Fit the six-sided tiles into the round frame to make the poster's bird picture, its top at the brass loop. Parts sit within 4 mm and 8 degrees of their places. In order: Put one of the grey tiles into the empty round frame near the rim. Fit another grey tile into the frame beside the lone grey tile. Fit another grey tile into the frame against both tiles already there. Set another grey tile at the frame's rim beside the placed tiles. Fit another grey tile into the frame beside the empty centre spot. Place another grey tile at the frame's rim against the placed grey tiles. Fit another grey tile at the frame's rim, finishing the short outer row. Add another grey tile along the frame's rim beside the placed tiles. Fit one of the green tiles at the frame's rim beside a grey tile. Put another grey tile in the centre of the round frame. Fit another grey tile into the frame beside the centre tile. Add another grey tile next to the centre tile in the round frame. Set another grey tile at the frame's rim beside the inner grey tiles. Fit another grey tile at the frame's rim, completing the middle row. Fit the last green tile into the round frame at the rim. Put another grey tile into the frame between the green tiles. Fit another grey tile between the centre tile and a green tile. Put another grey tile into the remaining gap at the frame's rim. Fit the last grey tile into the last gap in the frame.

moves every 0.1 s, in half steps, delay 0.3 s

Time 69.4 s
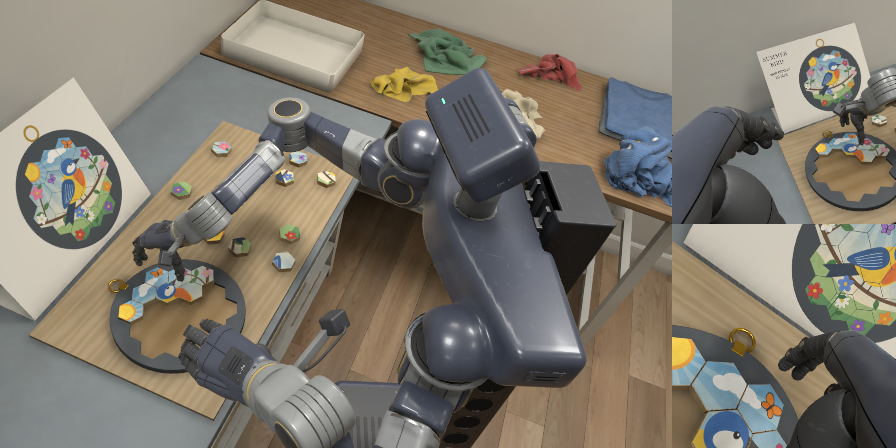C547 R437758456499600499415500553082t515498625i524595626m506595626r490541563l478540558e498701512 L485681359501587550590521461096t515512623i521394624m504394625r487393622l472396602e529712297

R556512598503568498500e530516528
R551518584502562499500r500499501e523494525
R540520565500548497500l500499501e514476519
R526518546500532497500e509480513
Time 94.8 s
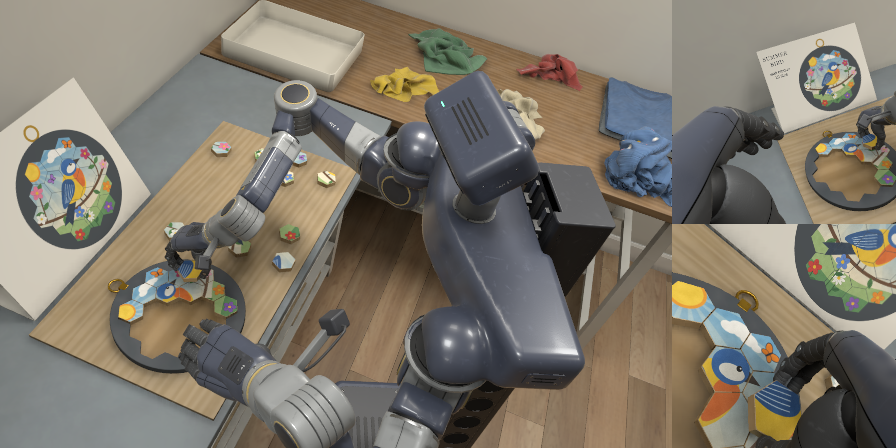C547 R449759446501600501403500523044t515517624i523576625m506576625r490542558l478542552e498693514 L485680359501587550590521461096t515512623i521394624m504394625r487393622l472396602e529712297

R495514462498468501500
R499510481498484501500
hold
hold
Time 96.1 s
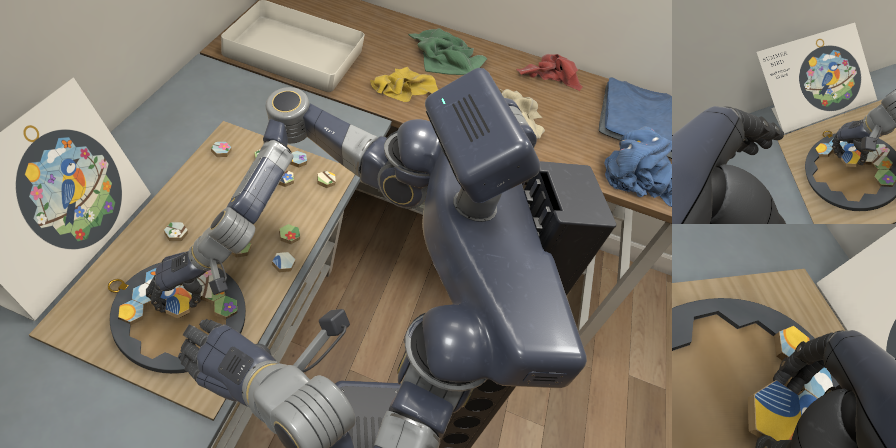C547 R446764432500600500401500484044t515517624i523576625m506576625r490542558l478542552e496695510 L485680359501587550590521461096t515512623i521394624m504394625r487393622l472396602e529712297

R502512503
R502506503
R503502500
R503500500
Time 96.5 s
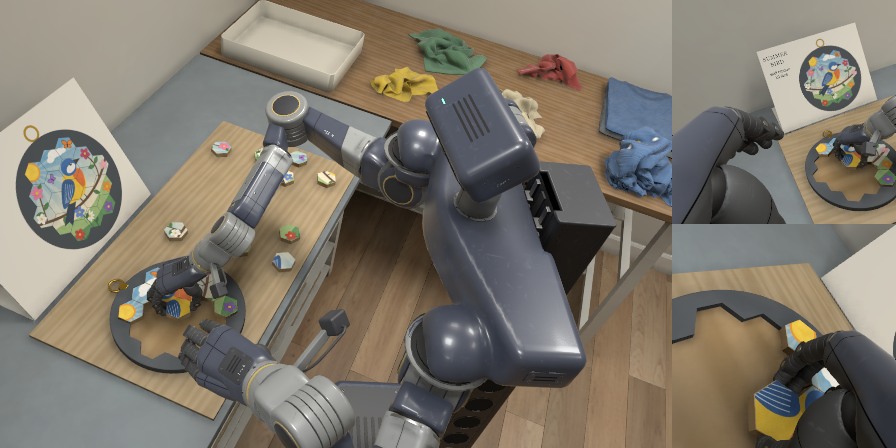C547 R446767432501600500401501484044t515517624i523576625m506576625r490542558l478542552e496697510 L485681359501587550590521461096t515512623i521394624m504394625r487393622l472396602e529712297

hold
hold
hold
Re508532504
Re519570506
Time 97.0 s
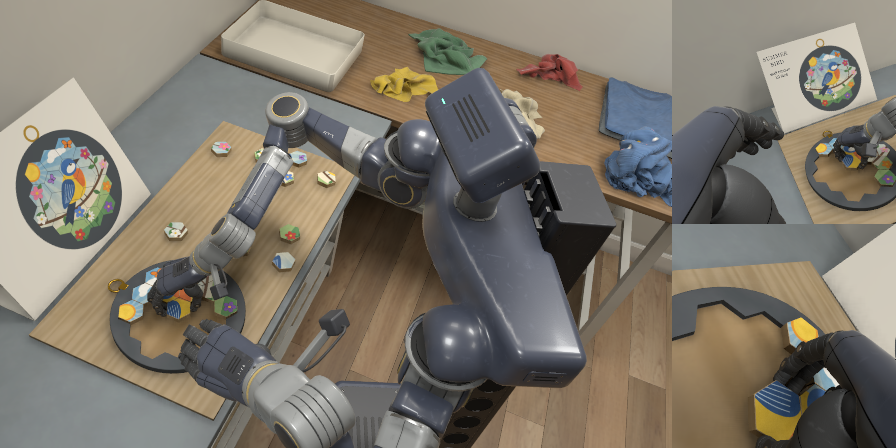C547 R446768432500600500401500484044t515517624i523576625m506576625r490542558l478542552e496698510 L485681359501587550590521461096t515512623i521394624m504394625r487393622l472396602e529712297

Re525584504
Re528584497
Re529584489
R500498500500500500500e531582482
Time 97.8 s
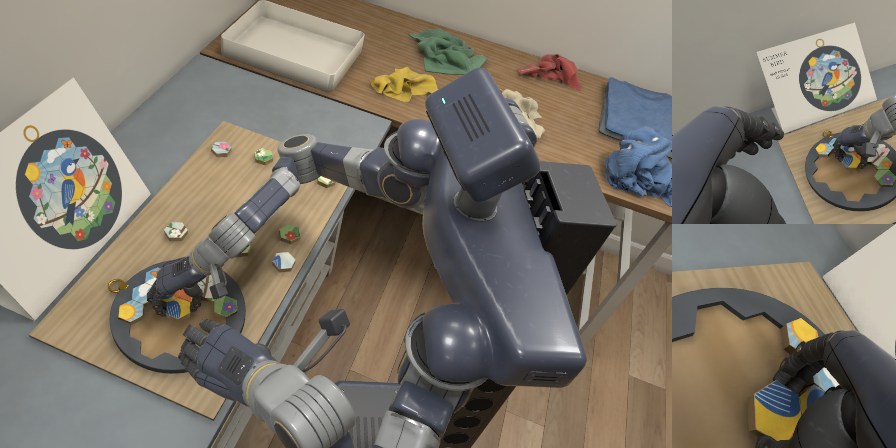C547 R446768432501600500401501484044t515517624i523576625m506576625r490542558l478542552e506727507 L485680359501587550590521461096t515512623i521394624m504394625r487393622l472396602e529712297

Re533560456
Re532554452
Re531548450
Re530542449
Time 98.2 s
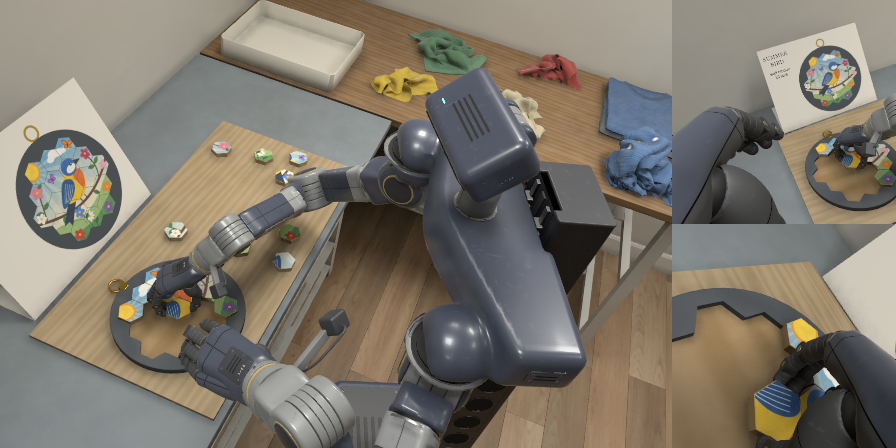C547 R446768432501600500401501484044t515517624i523576625m506576625r490542558l478542552e514742499 L485681359501587550590521461096t515512623i521394624m504394625r487393622l472396602e529712297

R502500503t500504500i500498500m500498500e524532458
Rt500501500i500499500m500499500e512516479
R501496502t500499500i500501500m500501500
Rt500498500i500503500m500503500
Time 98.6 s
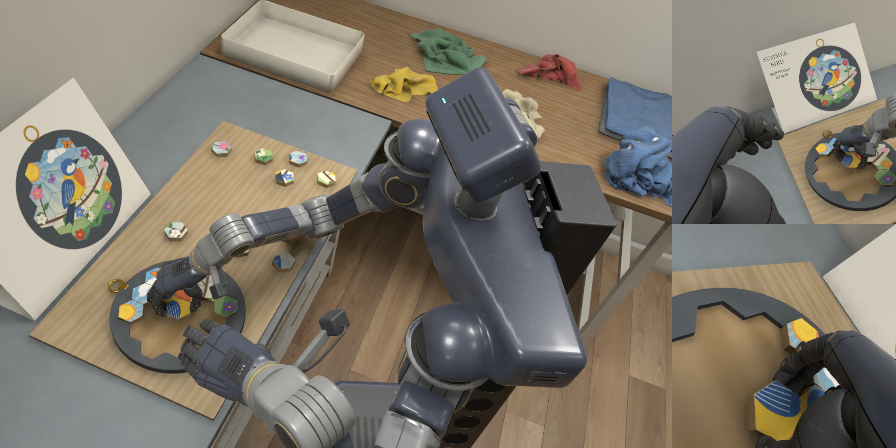C547 R446768432501600500401501484045t515517624i523577625m506576625r490542558l478542552e520751488 L485681358501587550590521461096t515512623i521394624m504394625r487393622l472396602e529712297

R503490500t500497500i500504500m500504500
R503478500t500494500i500506500m500506500r500500501l500499501
R505468506t500486500i500514500m500514500r500500503l500498504
R510464520t500485500i500514500m500514500r500499504l500500503
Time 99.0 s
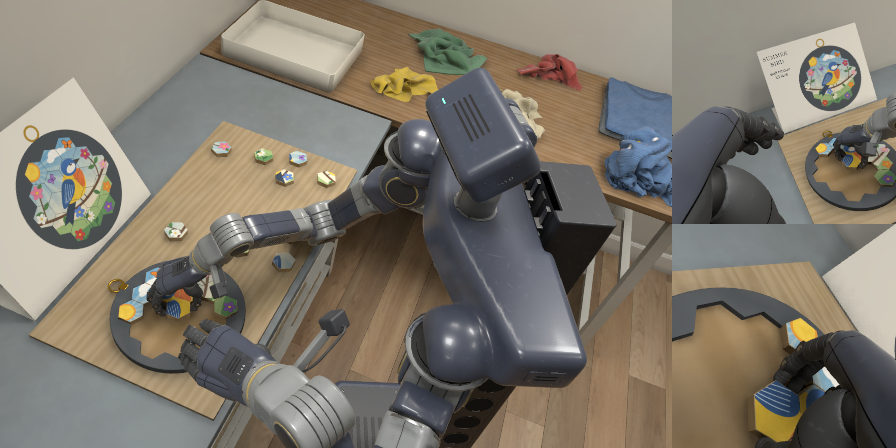C547 R446767432501600500401501484050t515515624i524579625m506579625r490542558l478542552e520752488 L485681359501587550590521461096t515512623i521394624m504394625r487393622l472396602e529712297

R517468540m500511500l500500503
R530476565i500504500r500500502l500500503
R541486587r500500502l500500502
R546494600r500500502
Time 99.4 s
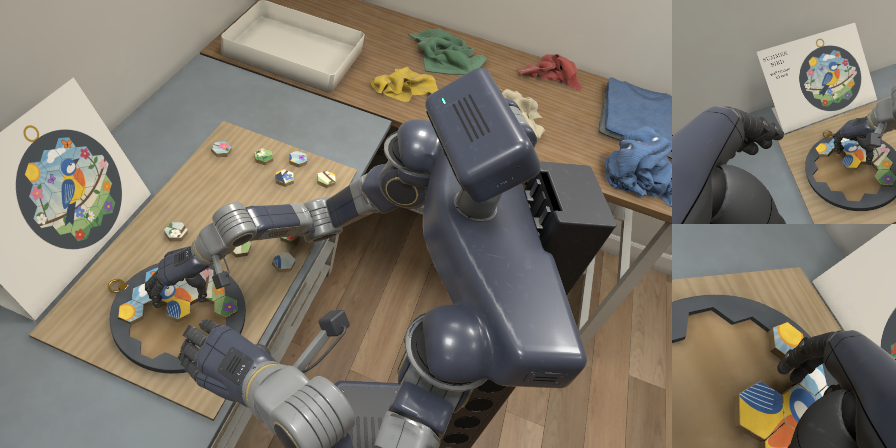C547 R448760436500600500401500484079t515500624i524594625m506594625r490541561l478541556e519750489 L485681358501587550590521461096t515512623i521394624m504394625r487393622l472396602e529712297

R549498608r500500502l501500501e576524519
R548498611500502500500r500500502e575522512
R550500610
R550500610r500499501l500499501
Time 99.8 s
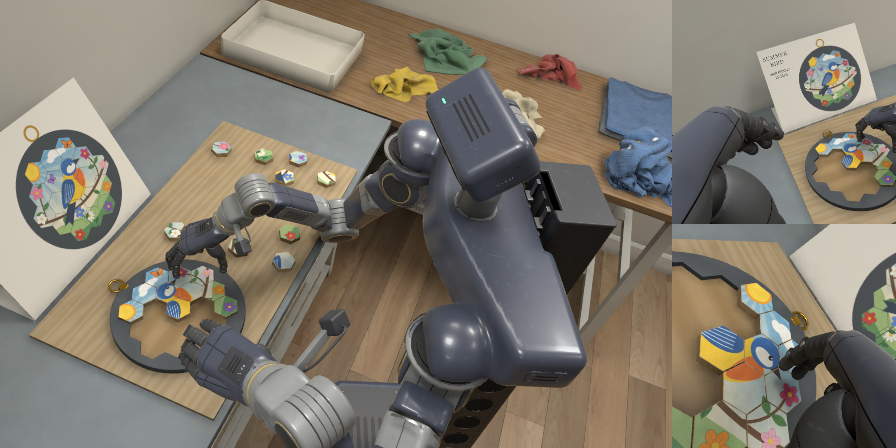C547 R457758457500600500401500484083t515498624i524595625m506595625r490541564l478541558e534756494 L485680359501587550590522461096t515512623i521394624m504394625r487393622l472396602e529712297

R550500610r500499501
R550500610
R550500610502502499500
R548500611e527496513
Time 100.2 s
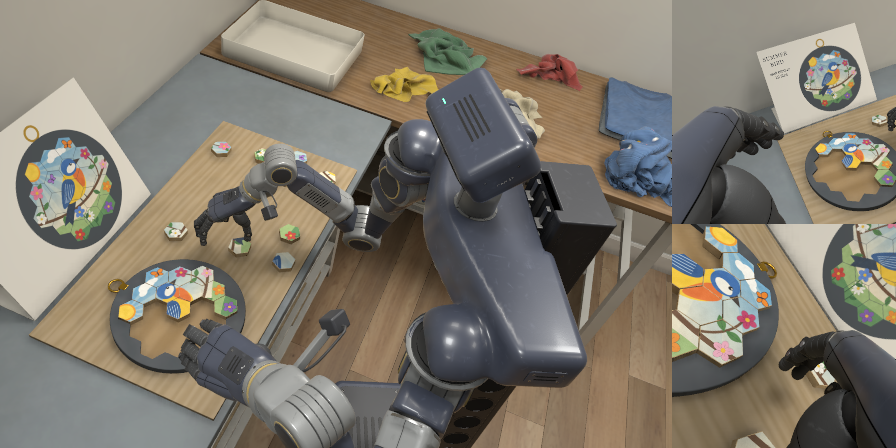C547 R468758481500600499401500485083t515498624i524595625m506595625r490541565l478540559e549760492 L485680359501587550590521461096t515512623i521394624m504394625r487393622l472396602e529712297

R550500610
R551500611
R550500610
R548502611500502500500
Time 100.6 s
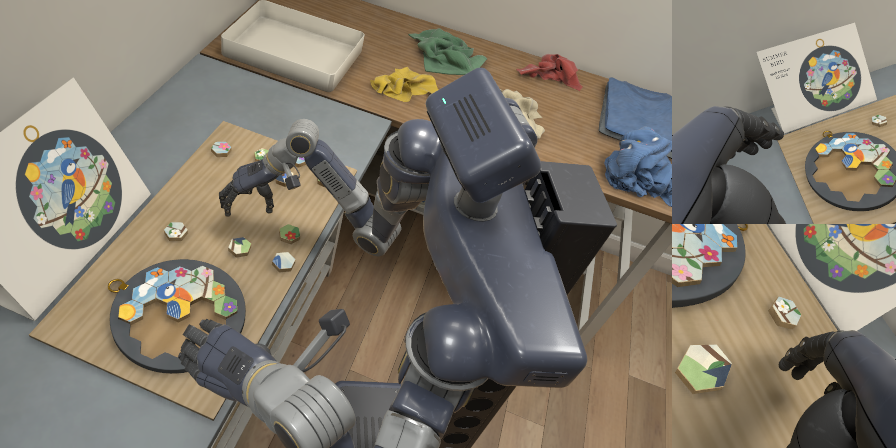C547 R479758505500600500401500485083t515498624i524595625m506595625r490540566l478539559e555760493 L485680359501587550590521461096t515512623i521394624m504394625r487393622l472396602e529712297

R548506606
R545510596
R539516581
R528520559
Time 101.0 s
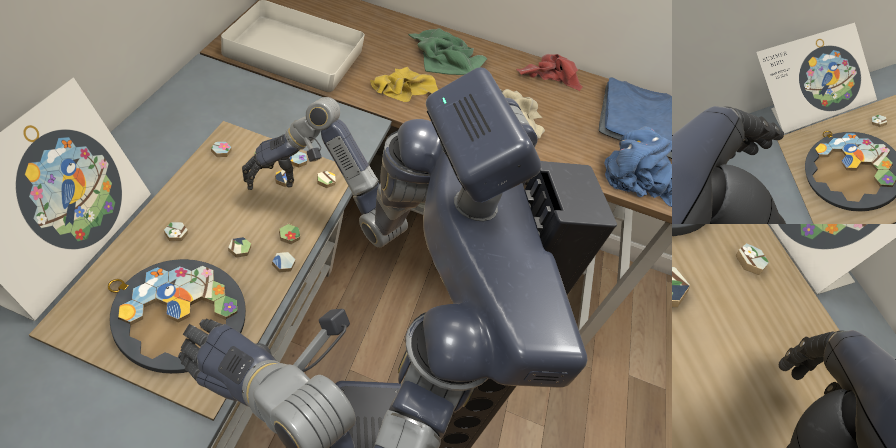C547 R489759529500600499401500486082t515498624i524595625m506595625r490540566l478539559e559757499 L485680359501587550590521461096t515512623i521394624m504394625r487393622l472396602e529712297

R518516539
R507508517
R502502503
hold
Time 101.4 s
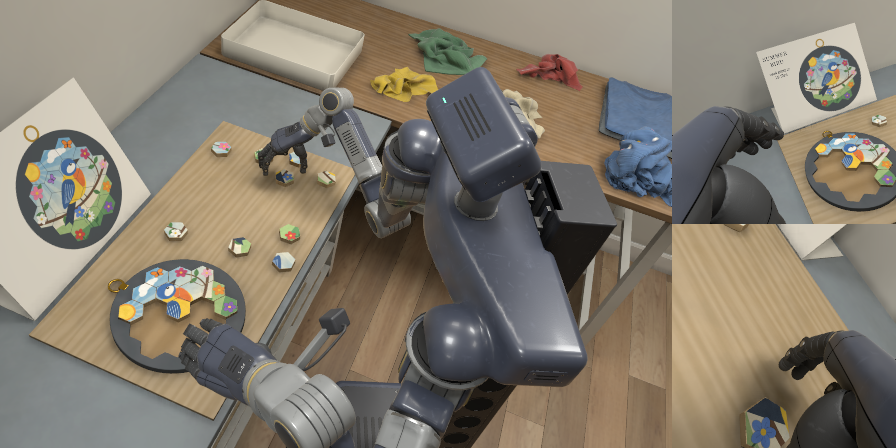C547 R495763543500600499401500486082t515498624i524595625m506595625r490540566l478539559e560756503 L485680359501587550590521461096t515512623i521394624m504394625r487393622l472396602e529712297

hold
hold
hold
hold
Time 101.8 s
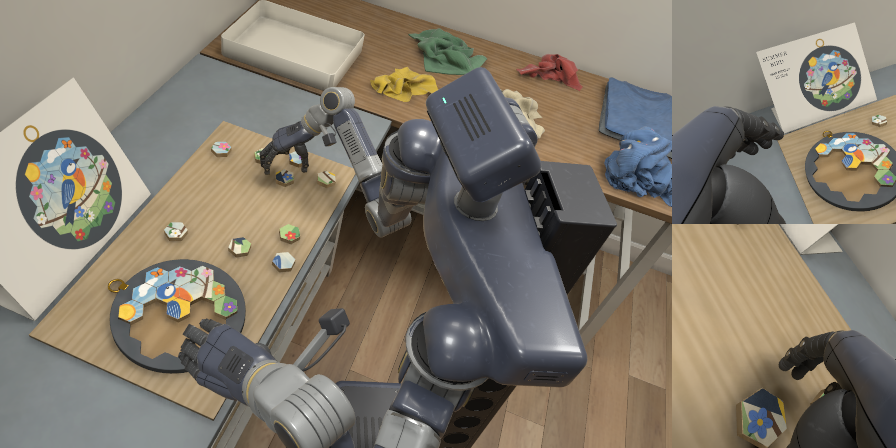C547 R495763543500600500401500486082t515498624i524595625m506595625r490540566l478539559e560756503 L485680359501587550590521461096t515512623i521394624m504394625r487393622l472396602e529712297

R502498499
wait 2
R500514500t500503500i500498500m500498500
R500526500t500511500i500489500m500489500
R502528499t500512500i500488500m500488500
R503522500500502500500t500512500i500489500m500488500
R503514500t500511500i500489500m500488500
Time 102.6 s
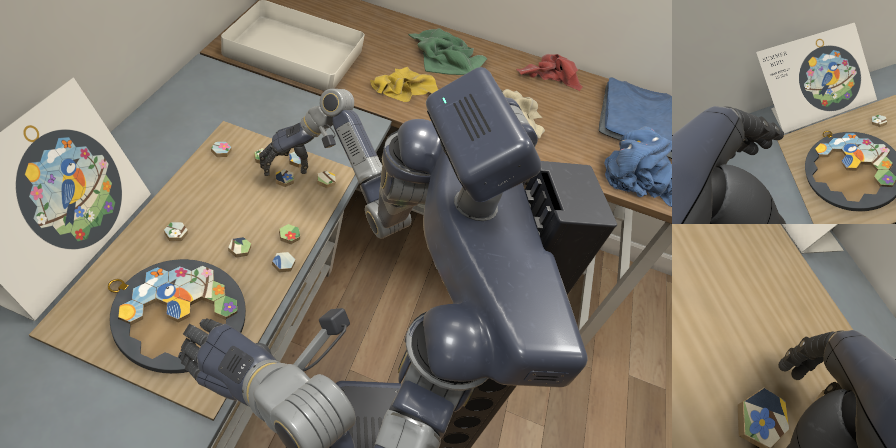C547 R495766543500600500401500486076t515502624i524592626m506592625r490540566l478539559e560756501 L485680359501587550590521461096t515512623i521394624m504394625r487393622l472396602e529712297

R503508500t500510500i500489500m500489500
Rt500508500i500495500m500495500
Rt500499500
Rt500503499i500499499m500498499r500500499l501500499
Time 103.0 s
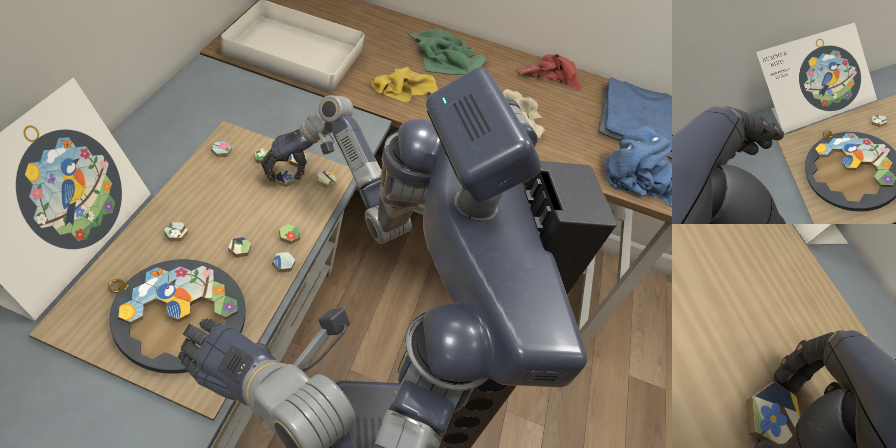C547 R495770543500600500401500487046t515516625i524577626m506576626r490540566l478539559e561757499 L485680359501587550590521461096t515512623i521394624m504394625r487393622l472396602e529712297

Rt501505499i500497499m500497499r500500497l501500497
R502496499t501508499i500496499m500496499
R502490499r500500497
R500476500t500507499m500496499r500500497l500500498
R500466497l500500498
R497460485r500500497l500501498
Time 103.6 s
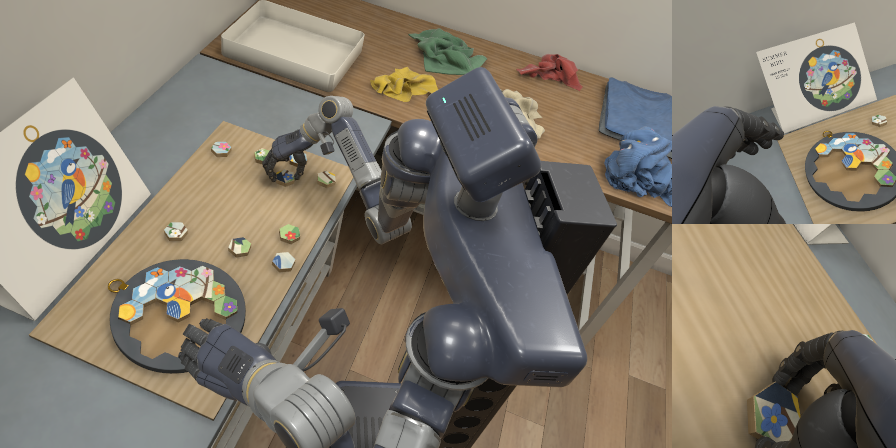C547 R495769543500600500401500487045t515516624i524575625m506575625r490540563l479539556e561757499 L485680359501587550590521461096t515512623i521394624m504394625r487393622l472396602e529712297

R491460467
R481468440r500501498l500501498
R472478414500498500500
R465490394e493518463
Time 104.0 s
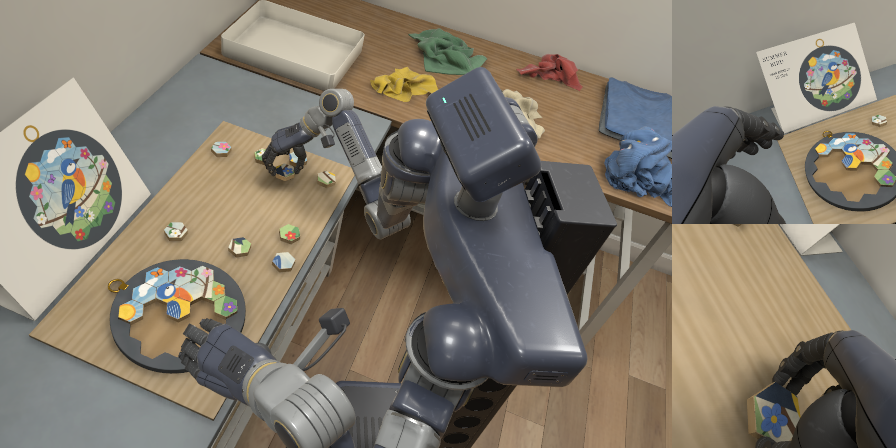C547 R494761540500600500401500487045t515516624i524575625m507575625r490540559l479540554e559756502 L485680359501587550590521461096t515512623i521394624m504394625r487393622l472396602e529712297

R462496384r499501499l500501499
R461498382
R461500382
R463500381
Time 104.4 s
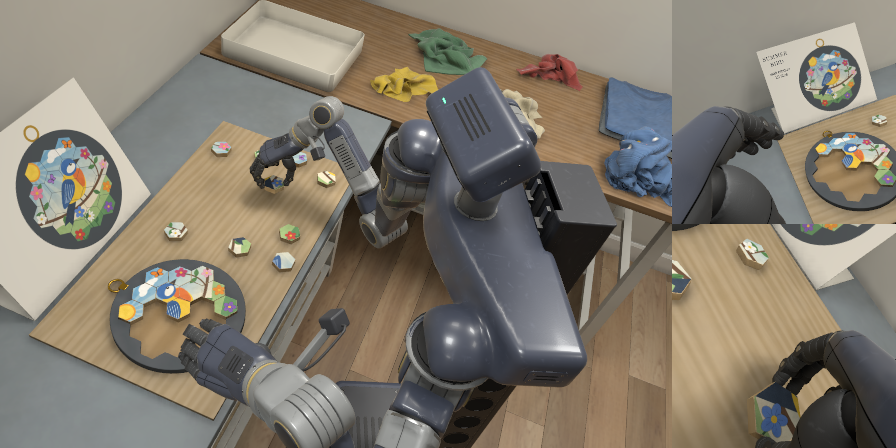C547 R487758518500600500401500486045t515516624i524575625m507575625r490541558l478541552e557760494 L485681359501587550590521461096t515512623i521394624m504394625r487393622l472396602e529712297

R460498381
R461498382
R461500382e478498504
R461500382
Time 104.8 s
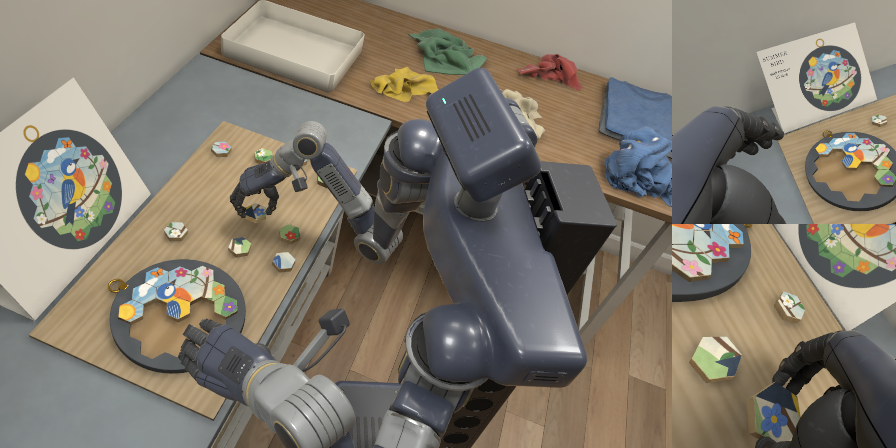C547 R478758492501600500401501486044t515516624i524575625m507575625r490542557l478542552e554762486 L485680359501587550590521461096t515512623i521394624m504394625r487393622l472396602e529712297

R461500382
R461500382498498501500
R461498382
R461500382
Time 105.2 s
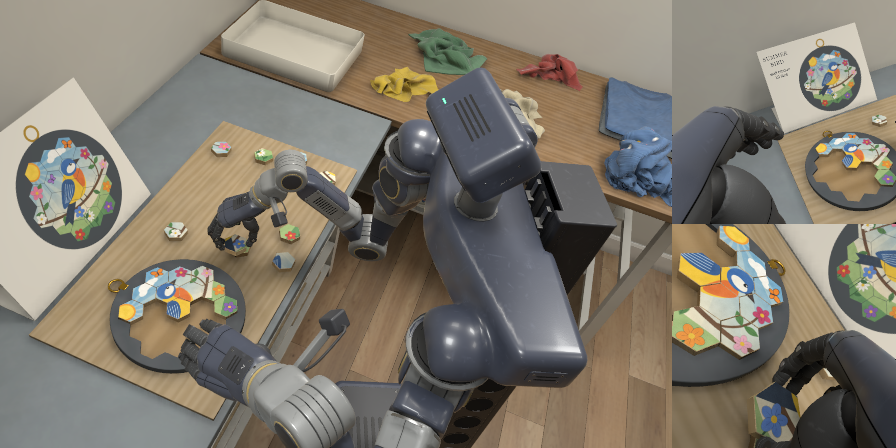C547 R469758465501600500401501486044t515516624i524575625m507575625r490542557l478542552e546761488 L485680359501587550590521461096t515512623i521394624m504394625r487393622l472396602e529712297

R462502384e410470492
R465506392e420470482
R471512405e436474473
R478514429
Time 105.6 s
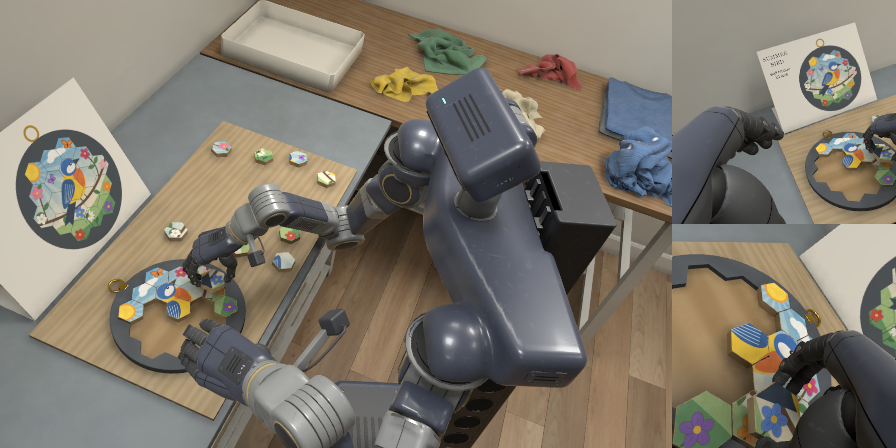C547 R460759440500600500401501485044t515516624i524575625m507575625r490542557l478542552e528755489 L485681359501587550590521461096t515512623i521394624m504394625r487393622l472396602e529712297

R486514453
R494508478
hold
hold
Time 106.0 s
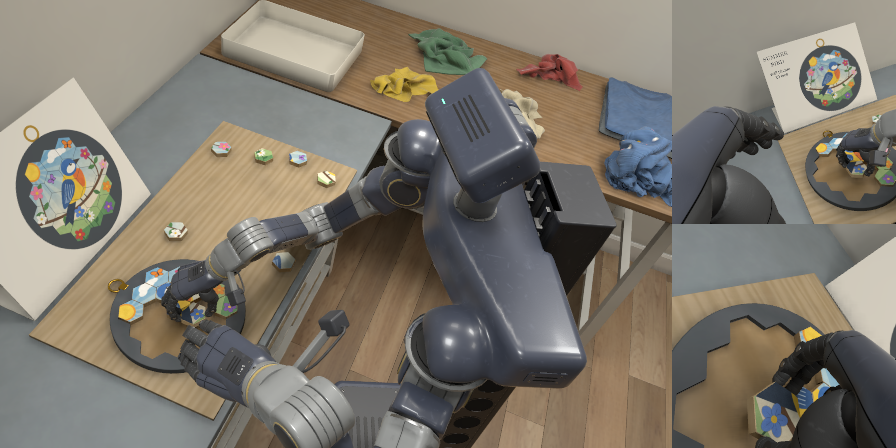C547 R454762423500600500401500485044t515516624i524575625m507575625r490542557l478542552e517751483 L485681358501587550590521461096t515512623i521394624m504394625r487393622l472396602e529712297

hold
hold
hold
R502498503
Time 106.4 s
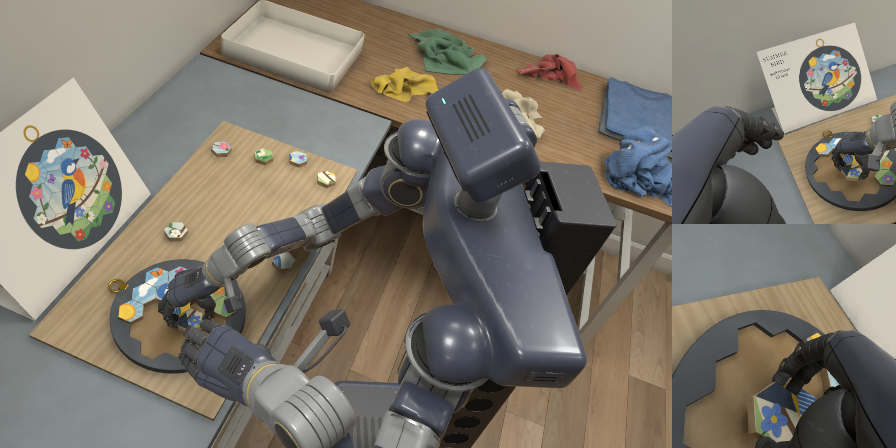C547 R454762422500600500401500485044t515516624i524575625m507575625r490542557l478542552e517751483 L485681358501587550590521461096t515512623i521394624m504394625r487393622l472396602e529712297

R502498506
hold
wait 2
R502504499503498500500
R500508497
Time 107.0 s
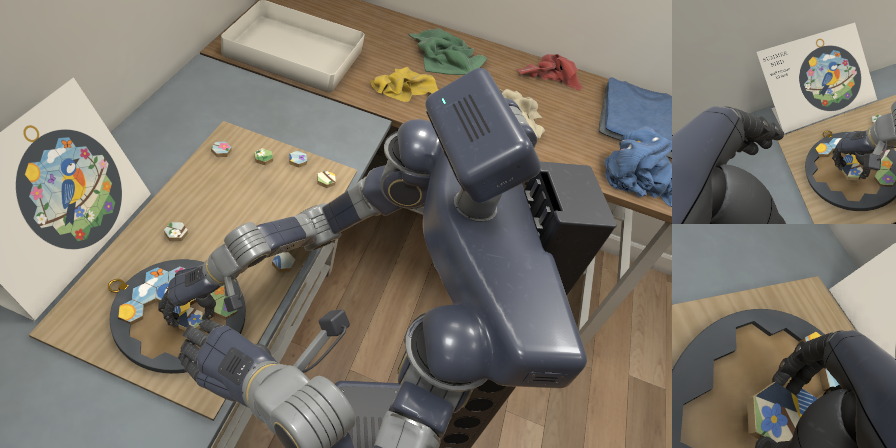C547 R454762422500600500401500485044t515516624i524575625m507575625r490542557l478542552e517751483 L485681358501587550590521461096t515512623i521394624m504394625r487393622l472396602e529712297

R500512497503498500500
R503514500
R501516502
R501516502
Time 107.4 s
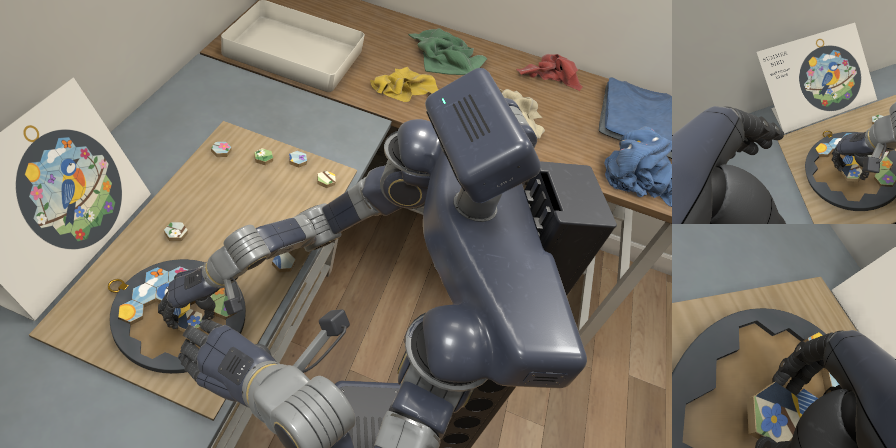C547 R454764422500600502401500484044t515516624i524575625m507575625r490542557l478542552e517751483 L485681358501587550590521461096t515512623i521394624m504394625r487393622l472396602e529712297

R503512500
R501508502
hold
hold
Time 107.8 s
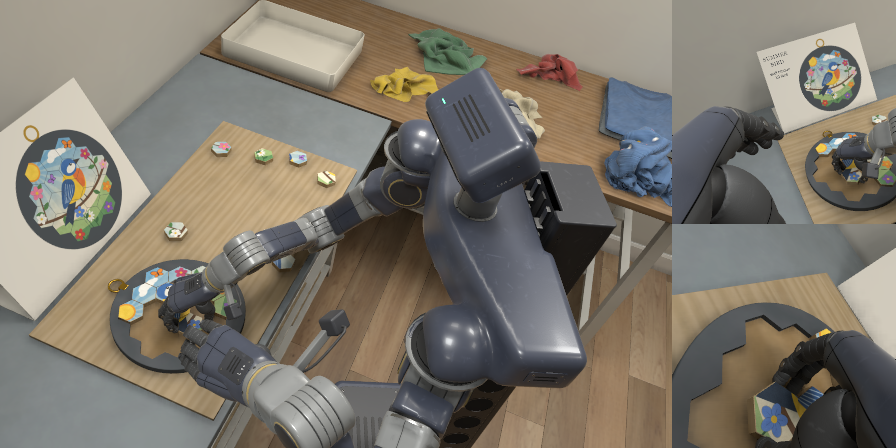C547 R454767422500600502401500484044t515516624i524575625m507575625r490542557l478542552e519753483 L485681358501587550590521461096t515512623i521394624m504394625r487393622l472396602e529712297

hold
Rt500504500i500498500m500498500
R504496502t500501500i500499500m500499500
Rt500498500i500502500m500502500
R501494502t500497500i500503500m500503500
R501482502t500496500i500504500m500504500
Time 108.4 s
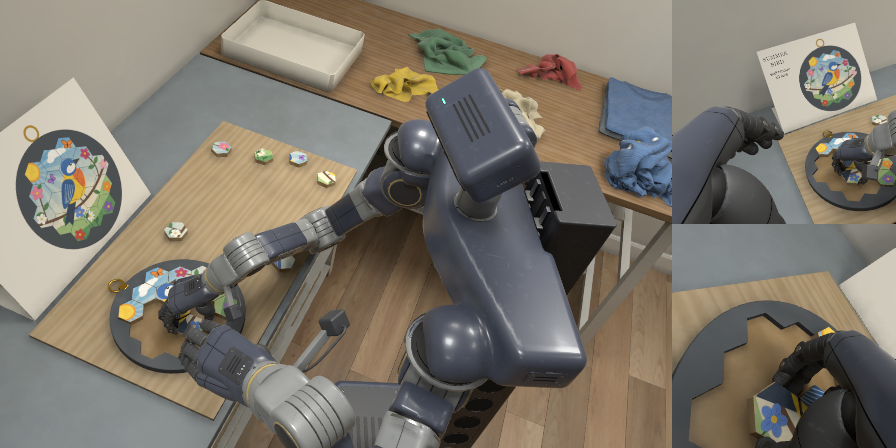C547 R454768422500600502401500484045t515516624i524575625m507576625r490542557l478542552e520753483 L485681358501587550590521461096t515512623i521394624m504394625r487393622l472396602e529712297

R502470503500498500500t500493500i500508500m500509500r500500502l500500501
R512466513500490500500t500486500i500516500m500516500r500498503l500498504
R524468527499478498500t500487500i500515500m500515500r500499506l500499503
R543474548499460498500l501498505
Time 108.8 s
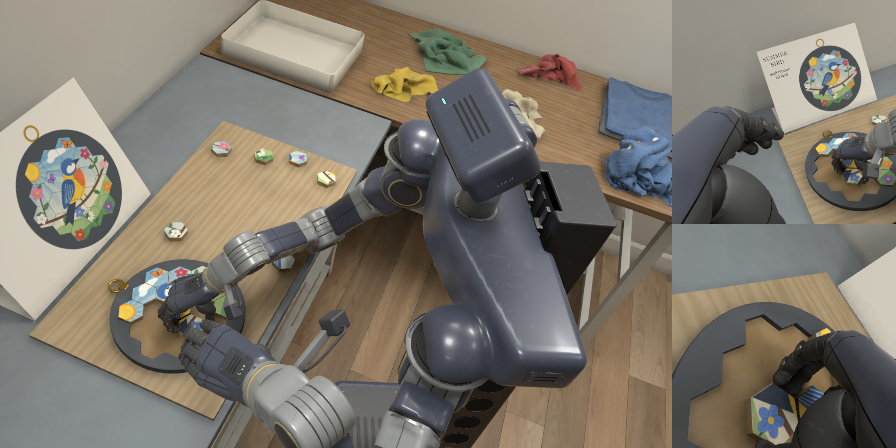C547 R454765422500600502401500484052t515512624i524579625m507579625r490542558l478542552e518752483 L485681358501587550590521461096t515512623i521394624m504394625r487393622l472396602e529712297

R560484565499442498500r500500504e565518549
R572492579499428498500t500499500l501499503e583520549
R580496586499420498500r500500502e584518538
R581498587499418498500l500500501e573512529
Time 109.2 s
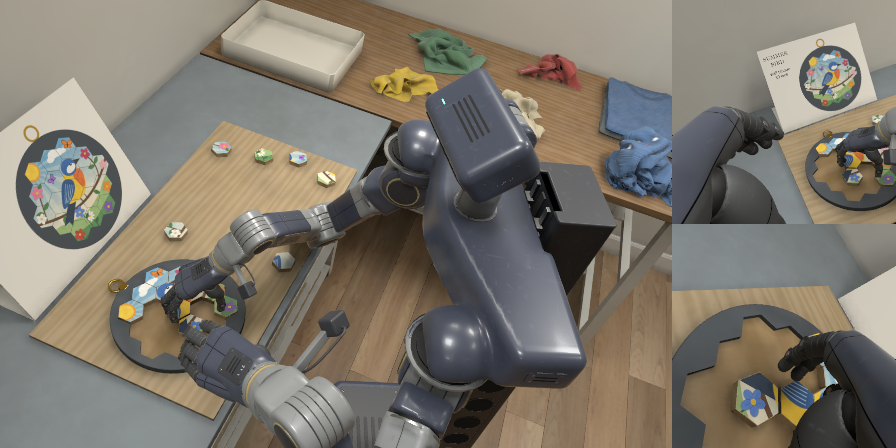C547 R461759429500600502408501462081t515499624i524595625m507595625r490540563l478540557e526754490 L485681358501587550590521461096t515512623i521394624m504394625r487393622l472396602e529712297

R581500587499418498500e554504527
R582502589499416498500e541492539
R579504588499418498500e537474567
R576510583500424497500e537458585
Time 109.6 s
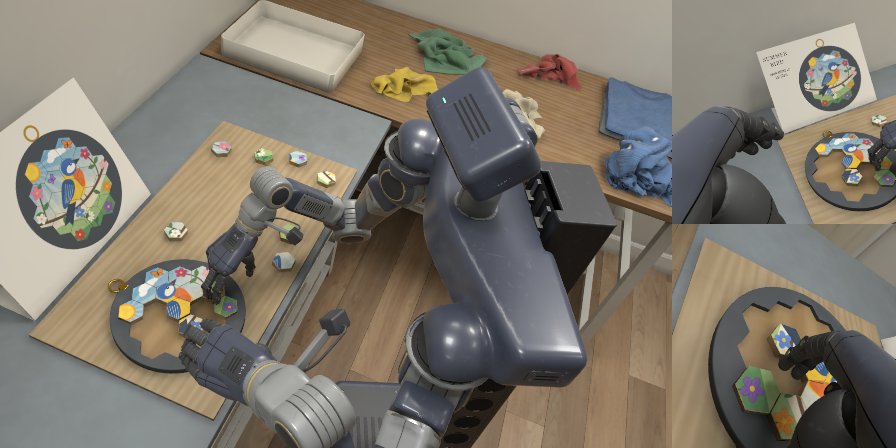C547 R477758448500600501444500417082t515498624i524595625m507595625r490540566l478539559e542757497 L486680359501587550590522461096t515512623i521394624m504394625r487393622l472396602e529712297

R569518574500432497500e537450582
R553520556500448497500e533456562
R535520538500466497500e523466542
R518514521500484497500e511482522
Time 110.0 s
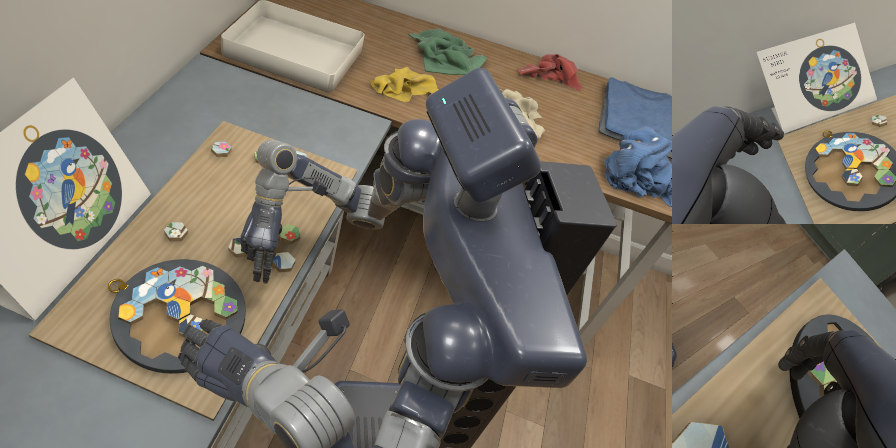C547 R494760465499600500500500400082t515498624i524595625m507595625r490540566l478539559e552750512 L485681359501587550590521461096t515512623i521394624m504394625r487393622l472396602e529712297

hold
hold
hold
hold
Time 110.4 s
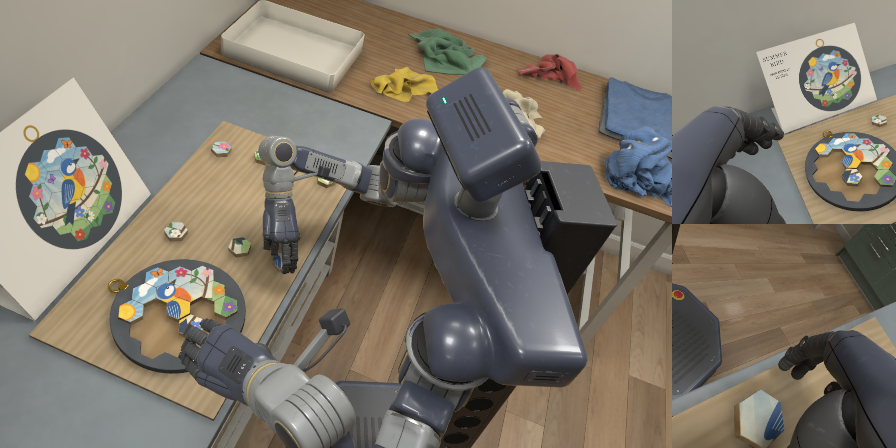C547 R500763472500600499522500402082t515498624i524595625m507595625r490540566l478539559e555746517 L485681359501587550590521461096t515512623i521394624m504394625r487393622l472396602e529712297

R503514500t500505500i500495500m500496500e506492508
R503528500t500513500i500487500m500488500e515486514
R503528500i500487500e514488512
R503522500t500512500i500487500m500488500e509492509
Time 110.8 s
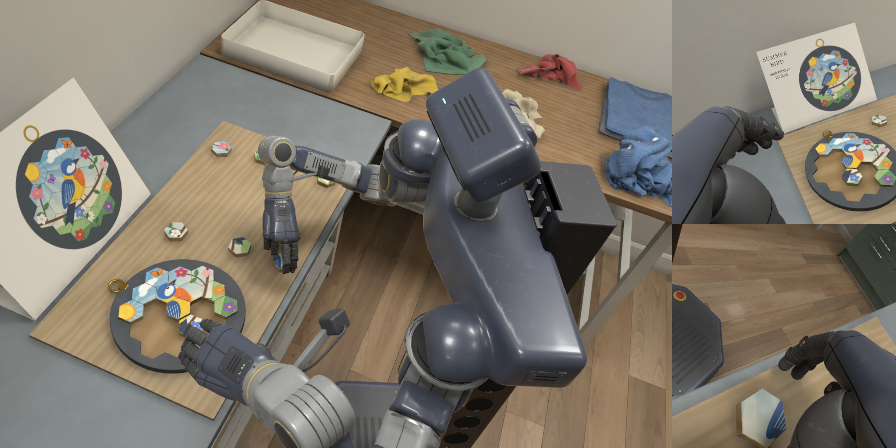C547 R500764472500600500521500402081t515499624i524594625m507595625r490540566l478539559e556745518 L485680359501587550590521461096t515512623i521394624m504394625r487393622l472396602e529712297

R502514499t500511500i500489500m500488500e504490509
R502508499t500510500i500495500m500490500e503488510
Rt500502500i499495500m500495500
R501500502i499499500m500500499
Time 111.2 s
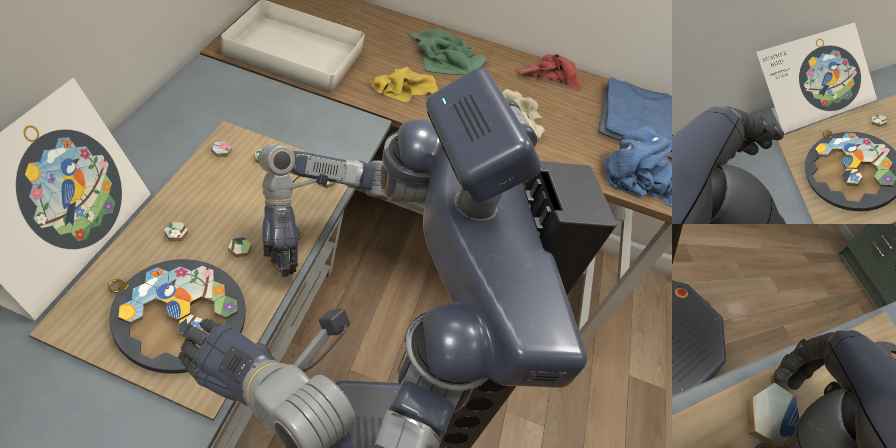C547 R500769472500600500521500402049t515514624i524577625m507579625r490540566l478539559e558743520 L485680359501587550590521461096t515512623i521394624m504394625r487393622l472396602e529712297

Rt501505499i499496500m500498499r500500498l501500498
Rr500500497
R503496500t501508499i500495499m500496499l501501497e498492507
R503490500r500500497e496482515
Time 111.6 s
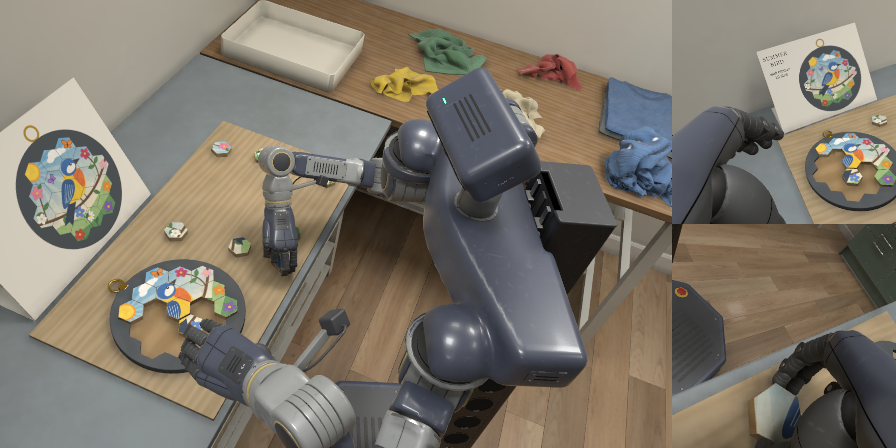C547 R500770472500600500521500402046t515515624i524575625m507576625r490540565l478539559e559742521 L485681359501587550590521461096t515512623i521394624m504394625r487393622l472396602e529712297

R503478500t500507499r500500497l501500498e492474523
R502466499502502499500m499497500l500500498e486474522
R492460493501510502500r500500497l500500498e485484513
R485462486500522500500
